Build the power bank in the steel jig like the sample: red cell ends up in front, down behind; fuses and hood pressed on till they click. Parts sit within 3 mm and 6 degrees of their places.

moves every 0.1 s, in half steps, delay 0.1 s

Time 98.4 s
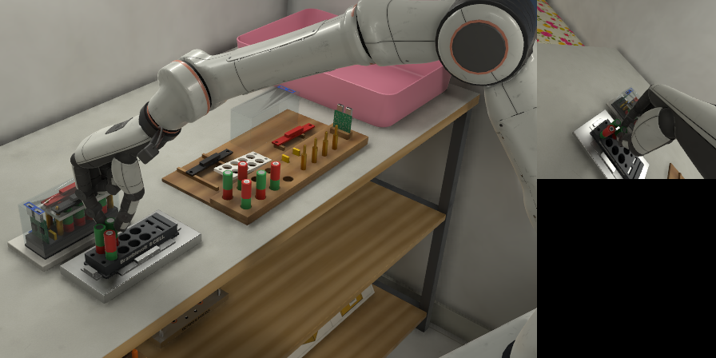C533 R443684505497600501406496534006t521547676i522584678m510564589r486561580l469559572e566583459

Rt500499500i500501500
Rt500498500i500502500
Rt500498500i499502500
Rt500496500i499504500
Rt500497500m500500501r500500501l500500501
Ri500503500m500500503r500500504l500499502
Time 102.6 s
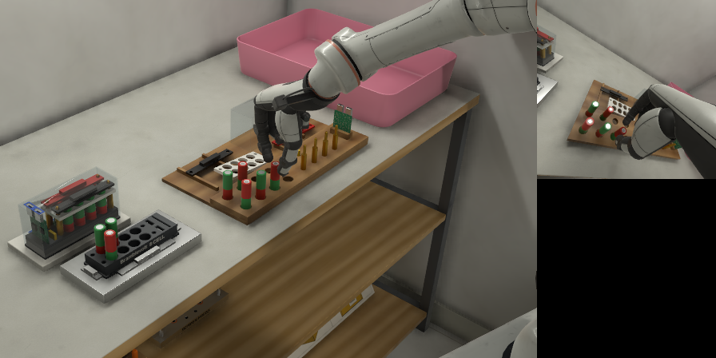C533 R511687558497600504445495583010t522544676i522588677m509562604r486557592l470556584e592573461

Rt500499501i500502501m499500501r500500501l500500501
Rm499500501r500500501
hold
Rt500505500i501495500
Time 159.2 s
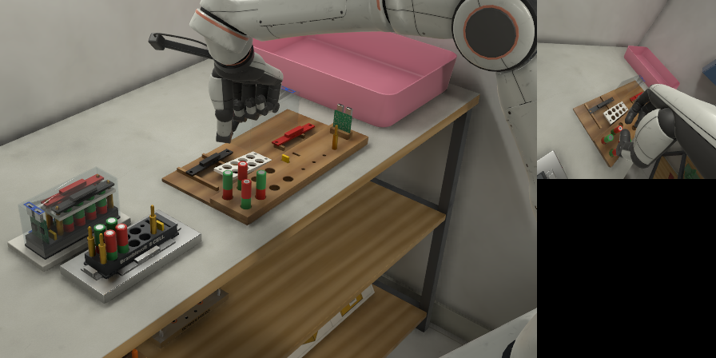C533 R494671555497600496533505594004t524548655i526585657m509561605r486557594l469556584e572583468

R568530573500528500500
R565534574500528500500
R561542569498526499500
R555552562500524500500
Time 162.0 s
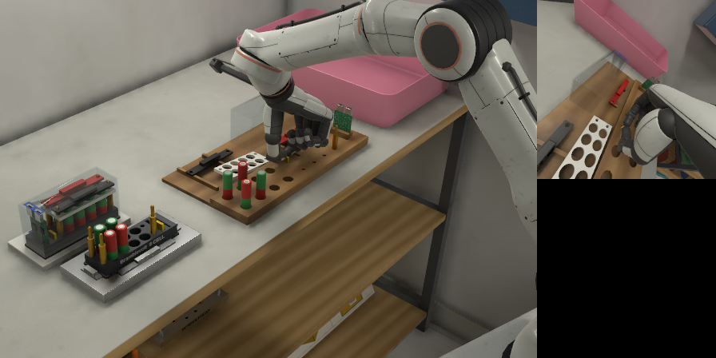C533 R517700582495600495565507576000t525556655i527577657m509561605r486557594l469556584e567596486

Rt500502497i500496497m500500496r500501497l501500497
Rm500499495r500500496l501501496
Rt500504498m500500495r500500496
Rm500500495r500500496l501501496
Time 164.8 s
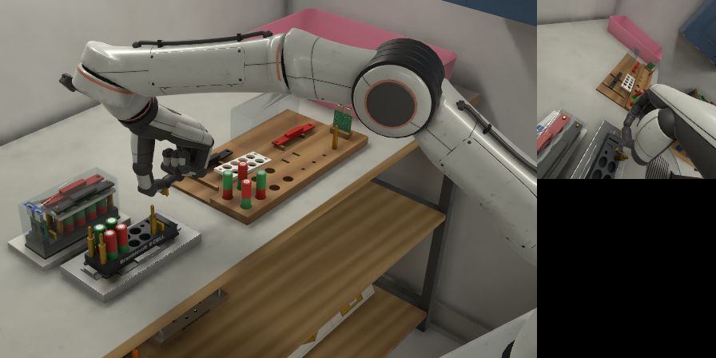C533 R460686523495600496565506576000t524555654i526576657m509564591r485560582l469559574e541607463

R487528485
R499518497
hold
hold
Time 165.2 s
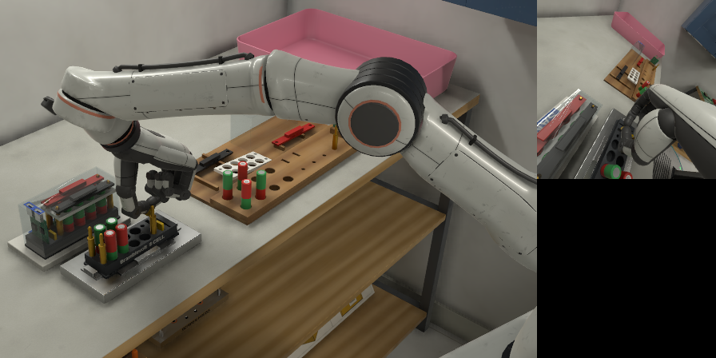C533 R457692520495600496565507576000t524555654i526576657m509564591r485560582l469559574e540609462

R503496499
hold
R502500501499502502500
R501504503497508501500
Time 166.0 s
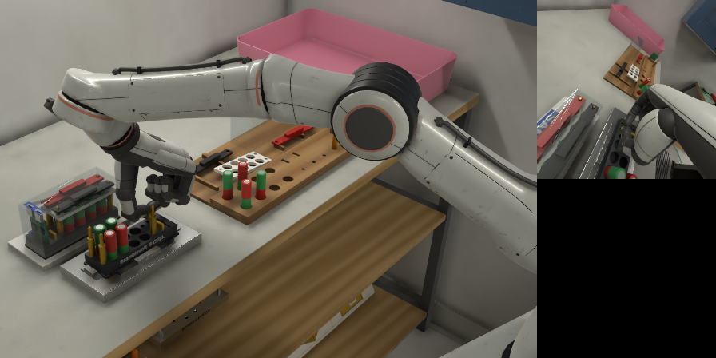C533 R456694521494600494568508573000t524555654i526576657m509564591r485560582l469559574e538612463

R503506499
R503506499
R503504499
hold
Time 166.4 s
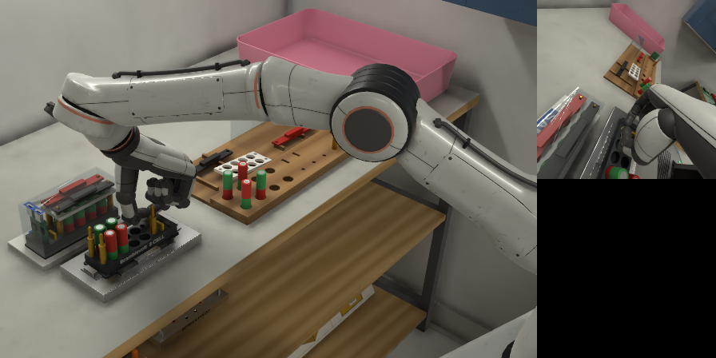C533 R456695521494600494568508573000t524555654i526576657m509564591r485560582l469559574e538612463

hold
Rt501502499i501498499
Rt499500500i500499500
Rt500499500i500501500
Rt500498500i499502500
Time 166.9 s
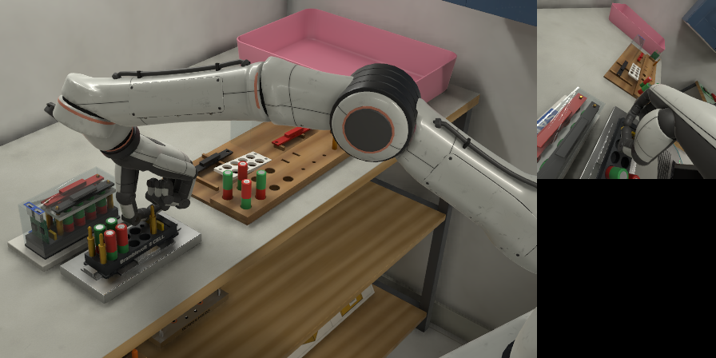C533 R456695521494600494568508573000t524555654i526576657m509564591r485560582l469559574e538612463

Rt500497500i499503500
Rt500497500i499503500
Rt500495500i499506500m500498505r500499502l501498503
Rm500499505r500500505l501498504
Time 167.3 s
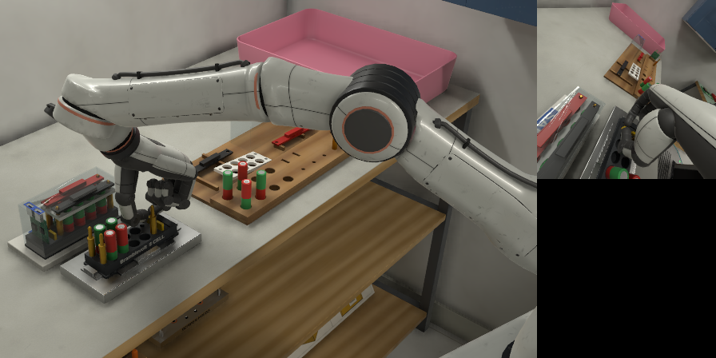C533 R456695521494600494568508573000t523552654i526580657m509564591r485560582l469559574e538612463

Rt501498500m500496507r500499505l500499503
Rm500497506l501497505
R503490499m500498505r500500503
R503480499m500500503r500500503l501498504
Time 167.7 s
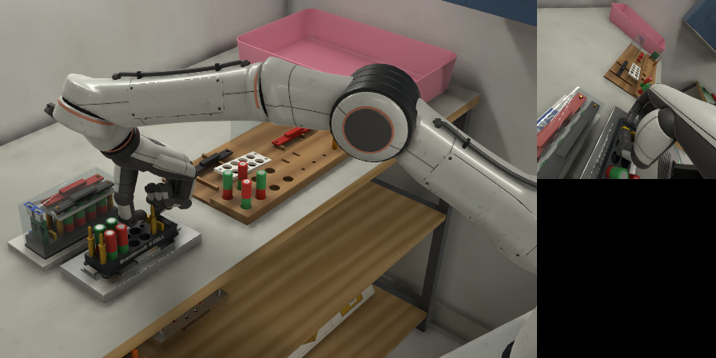C533 R456695521494600494568508573002t524549654i525584657m509559600r486558587l469555580e538612463

R503464499500496500500m500501503r500500503l501500502
R503452499500490500500r500500503l501501502
R503450499502482501500r500500503
R505464498502472501500m499502502r500499502l500501501
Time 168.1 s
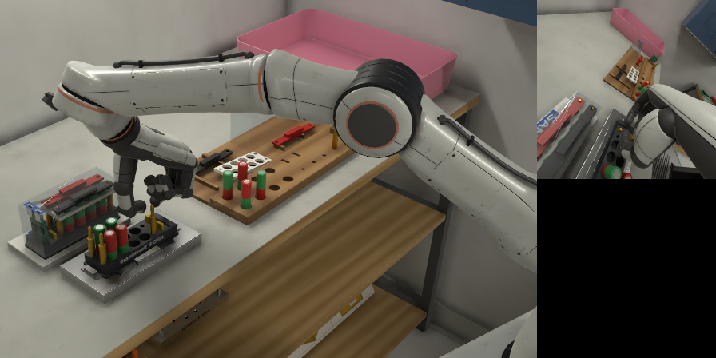C533 R456687520494600494564508576002t524549654i525584657m509560603r486558591l470555584e541608462

R505476498501464498500r500499502
R505482498501464498500
R505484498502464501500m500501501
R506486496502464501500
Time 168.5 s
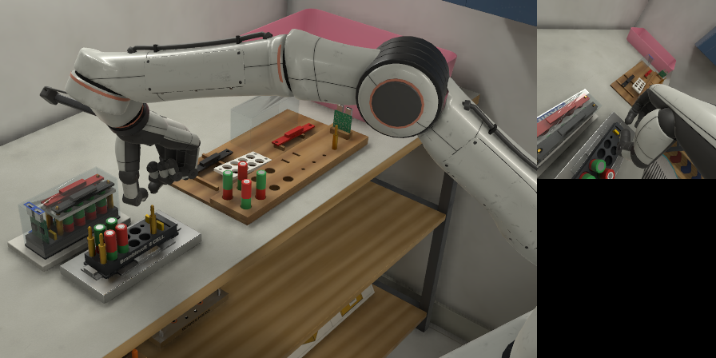C533 R457683520497600494543507590003t524549654i525585657m509561604r486557594l470555584e547598460

R506488496502462501500
R506490496504462502500
R505490498504464502500
R505492498502464501500
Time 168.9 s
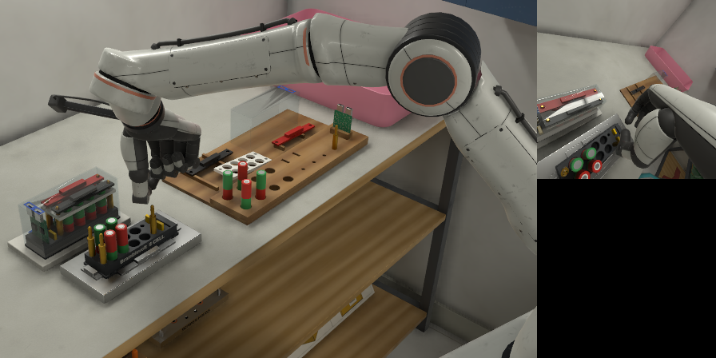C533 R458681520499600495515505599003t524549654i525585657m509562605r486557594l470555584e555590457

R506494496502464501500
R506492496501464503500
R506492496501464503500
R507494499502462501500i501500499
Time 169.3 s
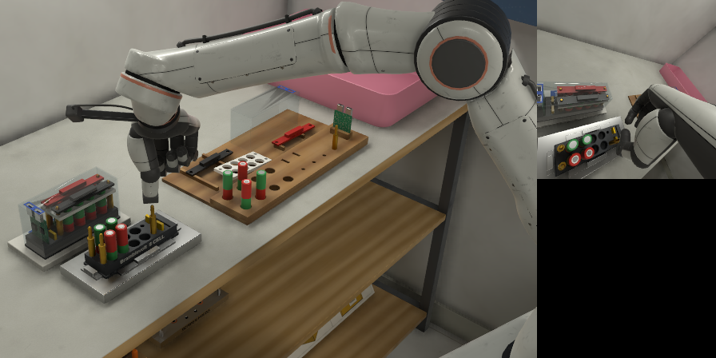C533 R458680519500600496487504599003t524549654i525585657m509562605r486557594l470555584e562585456

R505496498502462501500m499500501
R505498498501464503500
R506498496501464503500i499500500m500500501
R508498497501464503500m501500500
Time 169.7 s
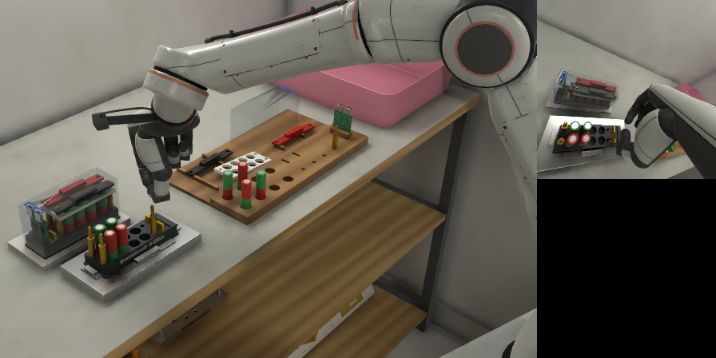C533 R459680519501600498460503591003t524549654i526585656m508561606r486557594l470555584e568581456

R507498499501464503500
R505500498501464503500
R505502498501464503500t500505500i501495500
R506504496501464503500
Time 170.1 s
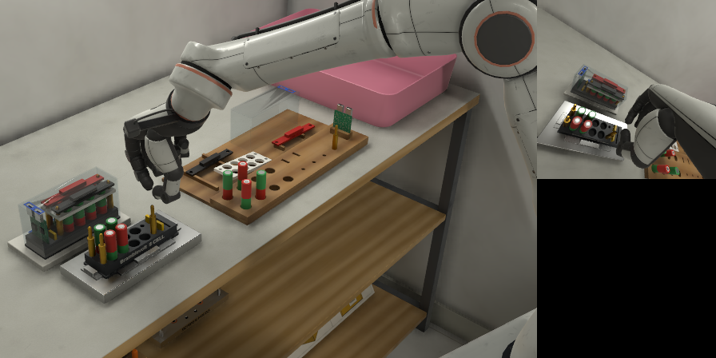C533 R460680518501600500436501577003t524549654i525585656m509561605r486557594l470556584e573579457

R506506496501464503500i501495500
R507510499499462502500t500503500i500495500
R505518498498468504500t500503500i500495500
R504532500498476504500t500503500i500495500
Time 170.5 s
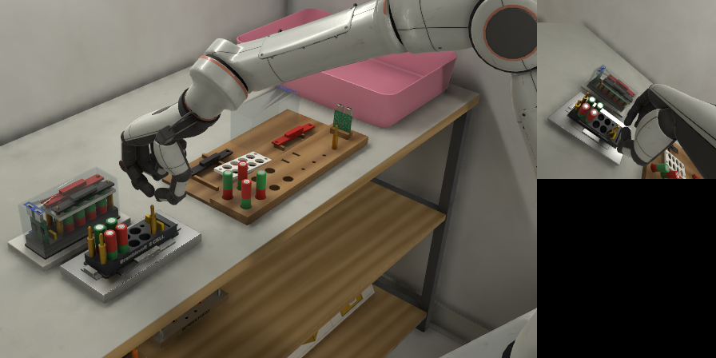C533 R461682518500600501417500556000t524555655i526578657m509561605r486557594l470556584e575578458

R504538500499486502500t500504500
R504532500t500499500i500499500
R503518497t501506497i502493496m500501498r500500498l501500499
R503506499t500503498i501496498m500499495r500500496l501501496
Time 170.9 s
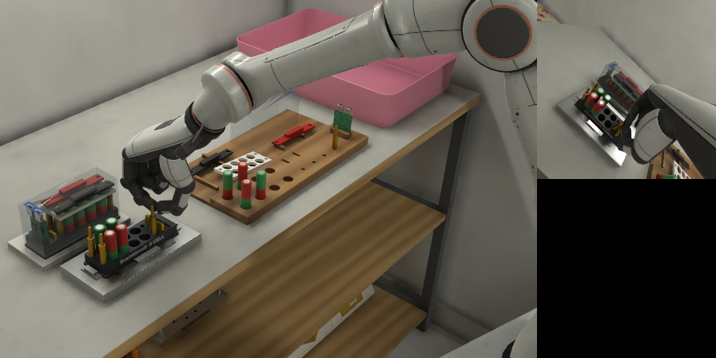C533 R461690518500600501412499548000t524556655i526576657m509561605r486557594l470556584e573580460

R503500499t501506497i501494497m500500495r500500496
Rt500501499i500498499m500500495r500500496l501501496
Rm500500495r500500496l500501497
R501502498i500499499m500500496r500501496l500500497
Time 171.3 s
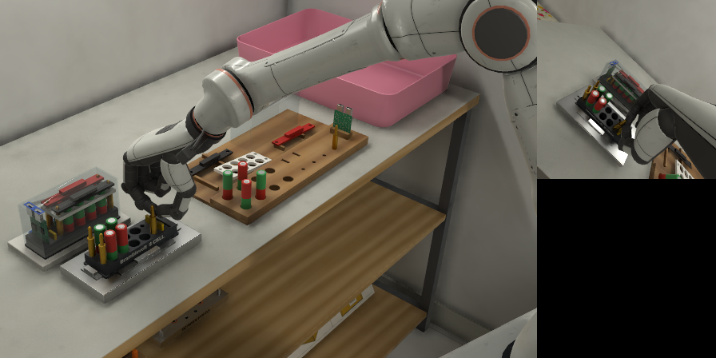C533 R461690518499600501412499548000t524557654i527574656m509562599r486557588l470557579e573580460

R501510498m500501497l500500498
R503516499m500501499
R503514499t500501500m500501501
R502508501500498500500m500500501l501500501
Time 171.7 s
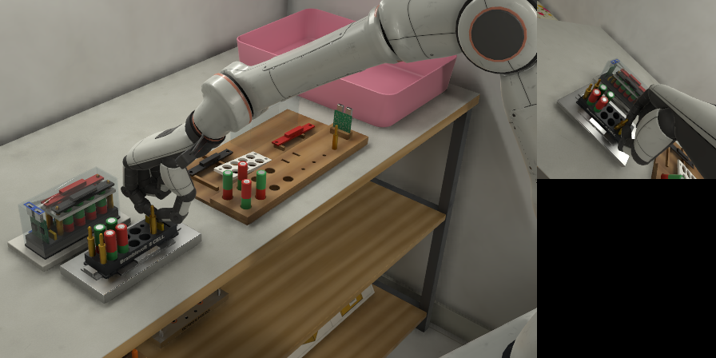C533 R461693517499600501412499548000t524557654i527575656m509562595r486558585l470557577e572581461

R504506500
R505510498498500499500r500501500
R505514498t502511495i502490495m500500501r500500501
R508522497497500497500t503521488i504481488m499500500r500501499l500500499
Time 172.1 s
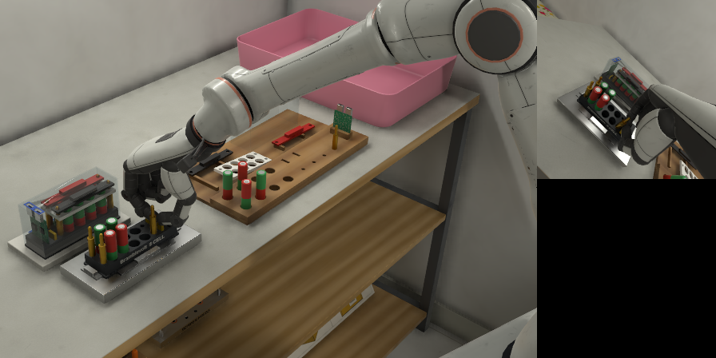C533 R461694517499600500412499548000t524557654i527574655m509562596r486559586l470557578e571581462

R509528495t504526485i505475484m500501497r499501497l500501497
R511532496498500495500i505476485m500500496r499501496
R511538496i505477486m500500496r500501496l500501497
R511544496498500495500m500501496r500501497l500501497
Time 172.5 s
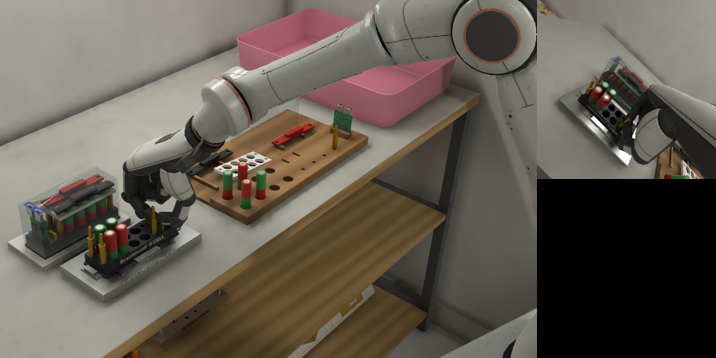C533 R461695517501600500412501548000t524559652i527573654m509563593r486559583l469558575e570581462

R513548495r500502498
R513548495m500501498r499501498
hold
hold
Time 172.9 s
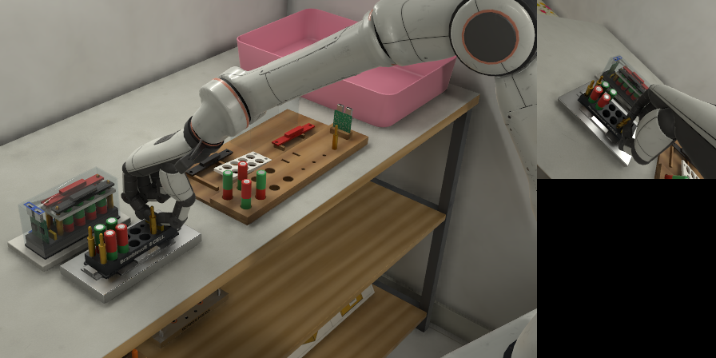C533 R461695517501600500412501548000t524558652i527573653m509564590r485561580l469559572e570582462

hold
R513542495
R512536497
R510526498499500497500
R510516498500500500500
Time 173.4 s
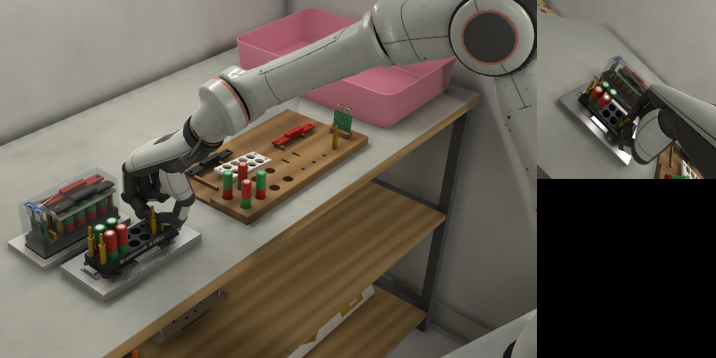C533 R461695517501600499412502548000t524559652i527573653m509564589r485561580l469559572e570582462

R507508499501500503500
R504500500
R504496500501500503500
R502492501
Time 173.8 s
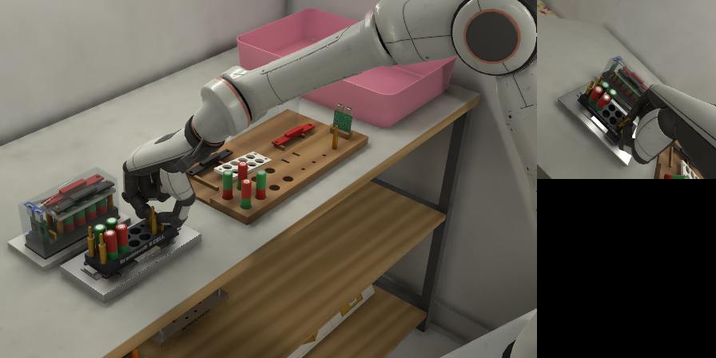C533 R461695517500600500412500548000t524559653i527573655m509564589r485561580l469559572e571581461

R501488503
R498486504
R496488505
hold
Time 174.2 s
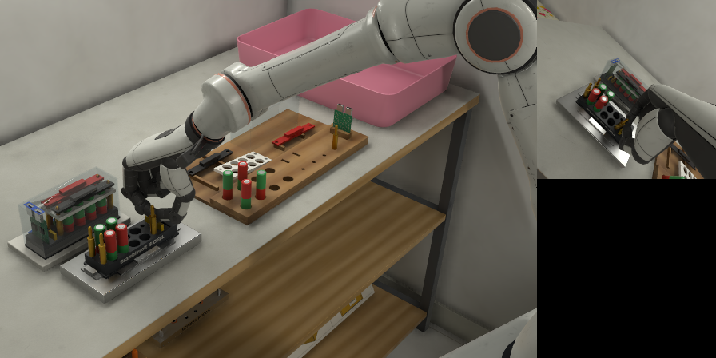C533 R460692518499600500412499548000t524559653i527573655m509564589r485561580l469559572e572581462

hold
R498496504
R491496509t504521487i504481487m500501497r500502497l500501498
R488500512t504516490i504485491m500501496r500501497l500501497
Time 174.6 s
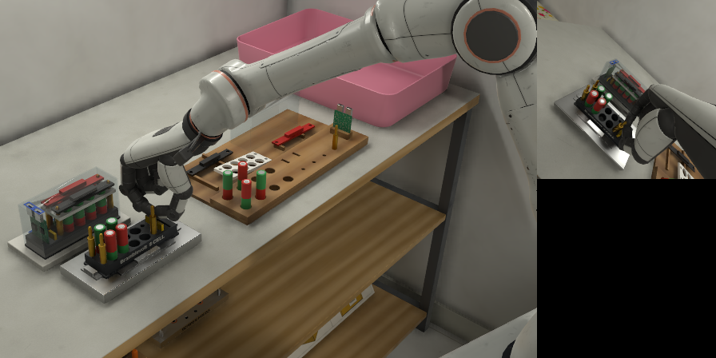C533 R459692519499600500412499548000t524559653i527573655m509564588r485561579l468559572e571582462

R488504512t503512493i503490494r500501497
R491504511t502507495i502494496m500501497r500501497l500501498
R495506506t500502497i499499498m500501497r500501497l499501498
R502510501t499497500i495504501m500502498r500502498l499502499
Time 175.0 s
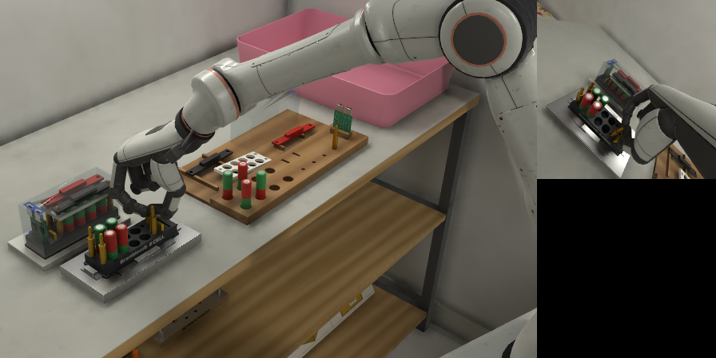C533 R456694522500600500412500547000t525558653i529573655m509566584r486562575l467561568e568583464

R503510499t499497501i498503502m500499504r500500503l501499503
R505512498501500498500i500502501m500498508r500499506l502497506
R505518498499500497500t502509496i502492496m500497510r500498508l503496507
R508524497497500497500t503519490i503483490m500498506
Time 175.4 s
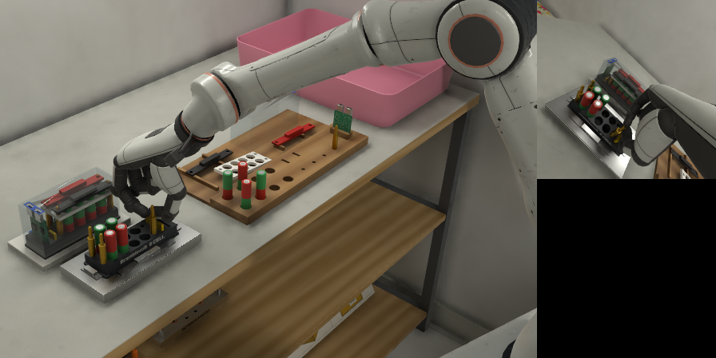C533 R456695521500600500412500547000t524557652i529574654m509563591r486560581l468558574e567584464

R508530497t505524486i504478486m500500501r500500501l501500501
R511536496498500495500t505524487m500501497r500501498l500501498
R511542496i505479488r500501497
R511546494t501496504i499504505m499498513r500497512l501497510
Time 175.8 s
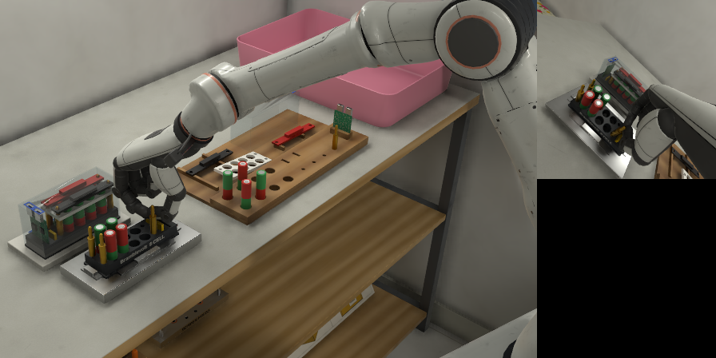C533 R456696521501600500412501547000t523558651i527573652m509564591r486561581l469558574e567584465

R513548495496502494500t501499504i499502505
R513550495
R513550495498500495500t501499504
Ri499501505
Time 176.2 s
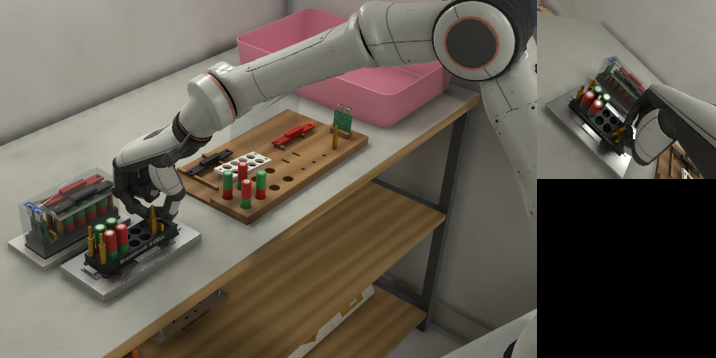C533 R456696521502600499412502548000t523558651i528573652m509561605r486557594l470555584e566585465

Rm500501501
R513548495
R513544495497500497500t502504500i500497500m500501499r500500498l500501499
R511536496499500497500t504514494i502488494m500500496r500500496l501501496
R510526498500500500500t505522489i504481489m500500495r500500496
R508514497m500500495r500500496l501501496
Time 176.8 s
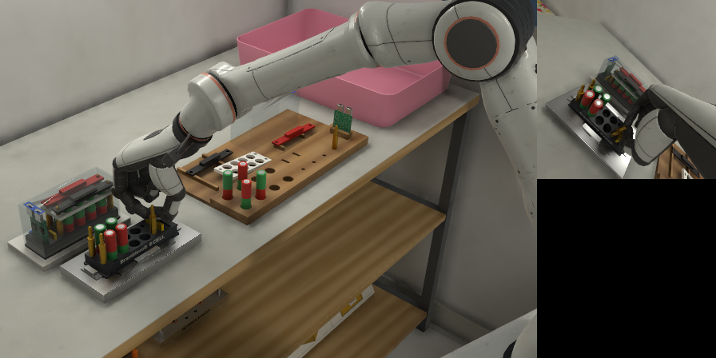C533 R456696521501600500412501548000t523558650i528573652m509562602r486558591l470556582e567585465

R505506498500500500500m500500496r500500496l501501497
R504498500501500503500t505522488i504480488m500500496r500500496l501501497
R504492502i504479488m500500496r500501496l500501497
R502488501501500503500t506523487i505479487m500500496r500501496l500501497
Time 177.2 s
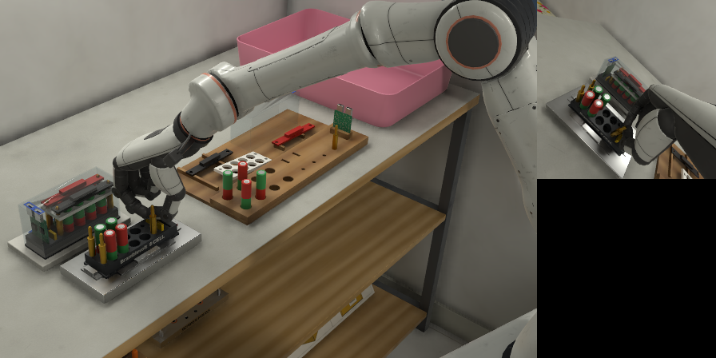C533 R456695521500600500412500548000t523559652i527573653m509562597r486558586l470557577e568584464

R500478500i505478486m500500496r499501496l500501497
R503468499t506524486m500500496r499501496l500501497
R503448499m500501496
R503430499r500502498l500501498
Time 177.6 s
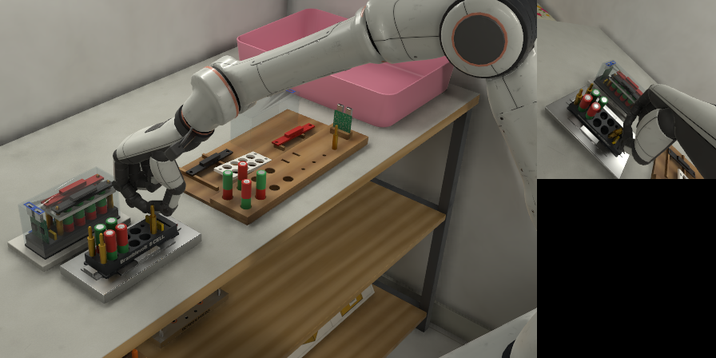C533 R456690522499600500412499548000t523558653i527572654m509562591r486559581l469559573e570582463

R503420499t506525485i505478485m500502498
R503426499r500502499
R502444501t505521488i504482488m500501497r500501497l499501498
R503466499t504516491i503486491m500501496l499501497
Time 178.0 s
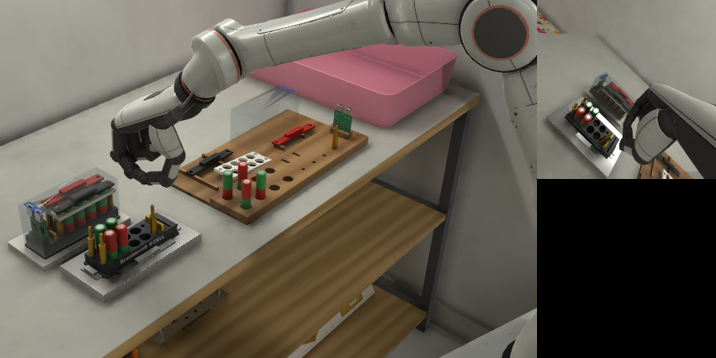C533 R456674521499600501412499548000t523558653i527572654m509564589r486561580l469560572e574579460

R503484499t504511493i503490494r500501497
Rt503506496i502495497m500501497r499501497l500501498
Rt501501498i498500499m500501497r499501497l500501498
Rt500497500i494506502m500501498r499502498l500501499
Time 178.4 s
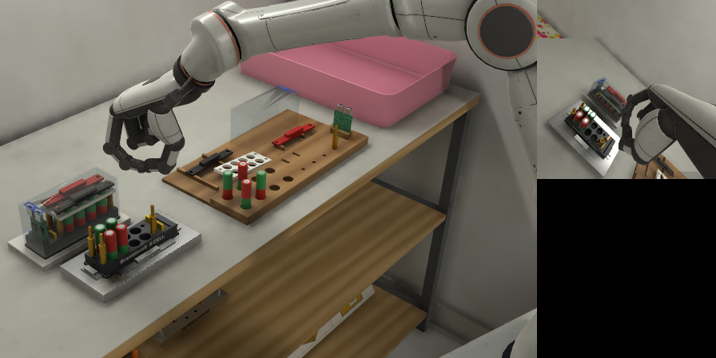C533 R456671521499600500412499548000t524558653i532572654m509566584r486562576l467561569e574579460

Rt500496501i498505502m500500502r500502501l500499502
Rt500492507i498510509m500499503r500501501l500499502
Rt499476519i494531522m500498507r500499502
Rt499449524i493556522m500495511r500497508l502498504
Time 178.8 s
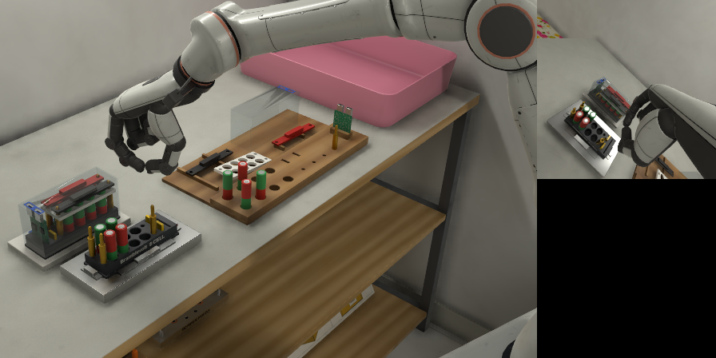C533 R456671521499600500412499548002t524550658i527582662m509565586r486562576l467561570e574579460

Rt495444514i496559508m500498516r500496514l503496509
Rt499457502i499535498m500501511r500498509l502496511
Rt499478496i500516496m500501509l501497510
Rt501491498r500500503
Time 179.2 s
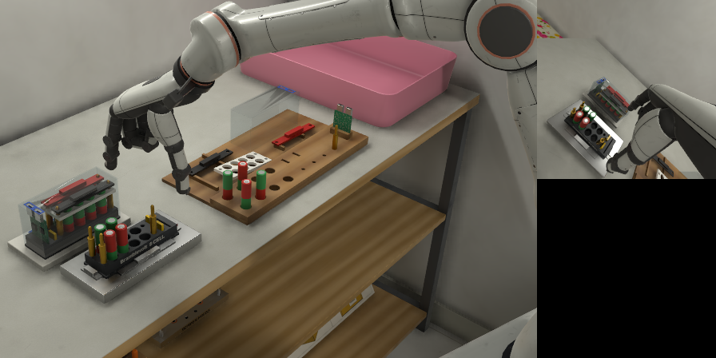C533 R456671521499600500412499548095t521489676i522647677m509563602r486558588l469556580e574579460

Ri500502499l501500503
Rr500500503
R504496502t500508502i500497501r500499503
R509490504500504500500t500512502i500492502
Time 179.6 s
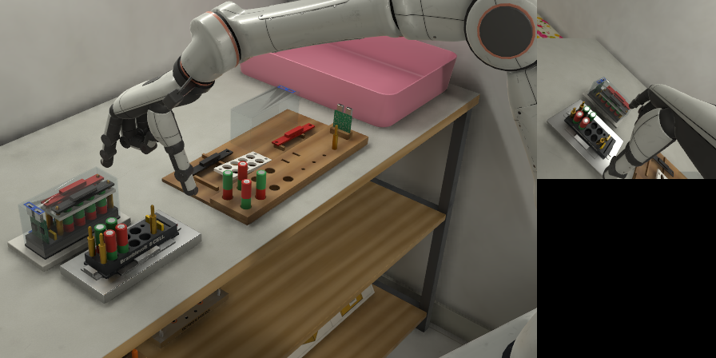C533 R456671521499600500412499548101t521484675i521649676m509562606r486558592l470556585e574579460

R516484507500508500500t500512501i500486502
R529484513502512501500t500511500i500484501
R543490522502516501500t500510500i500488500
R549494527502520501500t500511500i500488500
